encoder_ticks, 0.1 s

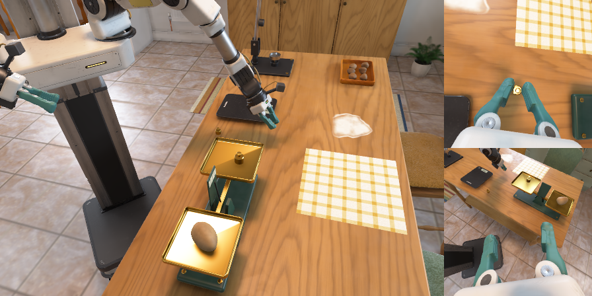R joints 34 10 33 141 75 44 21, 369 -44 357, 23 73 -64, 96 -6 27, 72. L joints 31 73 -20 91 -42 -26 -131, 419 546 91, 47 33 -82, 57 -82 0, 13. Torso joints 802. Camera 1091 38 719, -68 32 -66, 47 88 -6
2431,2162,2418,3652,2904,2553,2285,72,2400,2875,1815,3080,1567,1757,558,13,802

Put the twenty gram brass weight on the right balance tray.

2431,2162,2418,3652,2904,2552,2286,72,2358,2787,1815,3174,1516,1734,542,0,802
